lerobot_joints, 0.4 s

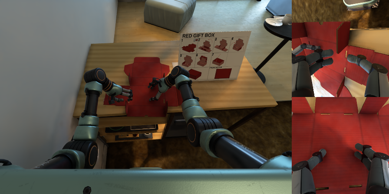R joints 33 -7 53 31 -80 -1, 593 -33 842, 7 59 -80, 100 -1 8, 73, tips 0 -46 145, 12 45 147, -12 45 147. L joints 18 -2 85 26 -100 -85, 520 111 880, 4 -47 -88, 4 88 -47, 31, tips 0 24 130, 12 -23 131, -12 -24 131. Torso joints 784. Base. Head 0 57. Camera 118 0 1533, 54 0 -84, 0 -100 0
{"right_j1.pos": 32.7, "right_j2.pos": -7.0, "right_j3.pos": 53.0, "right_j4.pos": 30.6, "right_j5.pos": -80.3, "right_j6.pos": -1.1, "right_grip.pos": 58, "right_thumb_x.pos": 0.0, "right_thumb_y.pos": -45.7, "right_thumb_z.pos": 145.3, "right_index_x.pos": 11.5, "right_index_y.pos": 44.7, "right_index_z.pos": 146.5, "right_middle_x.pos": -11.5, "right_middle_y.pos": 44.6, "right_middle_z.pos": 146.8, "left_j1.pos": 18.4, "left_j2.pos": -2.4, "left_j3.pos": 85.4, "left_j4.pos": 26.5, "left_j5.pos": -99.9, "left_j6.pos": -85.3, "left_grip.pos": 24, "left_thumb_x.pos": 0.0, "left_thumb_y.pos": 24.2, "left_thumb_z.pos": 129.9, "left_index_x.pos": 11.5, "left_index_y.pos": -23.3, "left_index_z.pos": 130.8, "left_middle_x.pos": -11.5, "left_middle_y.pos": -24.0, "left_middle_z.pos": 130.9, "t1.pos": 784.3, "forward.pos": 0.0, "left.pos": 0.0, "turn_left.pos": 0.0, "pan.pos": -0.1, "tilt.pos": 57.2}

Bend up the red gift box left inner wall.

{"right_j1.pos": 33.0, "right_j2.pos": -7.0, "right_j3.pos": 50.5, "right_j4.pos": 30.4, "right_j5.pos": -78.5, "right_j6.pos": -2.3, "right_grip.pos": 56, "right_thumb_x.pos": 0.0, "right_thumb_y.pos": -41.0, "right_thumb_z.pos": 145.6, "right_index_x.pos": 11.5, "right_index_y.pos": 44.7, "right_index_z.pos": 146.6, "right_middle_x.pos": -11.5, "right_middle_y.pos": 47.6, "right_middle_z.pos": 147.6, "left_j1.pos": 20.0, "left_j2.pos": 2.2, "left_j3.pos": 83.3, "left_j4.pos": 19.2, "left_j5.pos": -90.2, "left_j6.pos": -90.7, "left_grip.pos": 24, "left_thumb_x.pos": 0.0, "left_thumb_y.pos": 24.1, "left_thumb_z.pos": 129.9, "left_index_x.pos": 11.5, "left_index_y.pos": -23.2, "left_index_z.pos": 131.0, "left_middle_x.pos": -11.5, "left_middle_y.pos": -24.3, "left_middle_z.pos": 131.0, "t1.pos": 783.4, "forward.pos": 0.0, "left.pos": 0.1, "turn_left.pos": 0.0, "pan.pos": -0.1, "tilt.pos": 57.2}
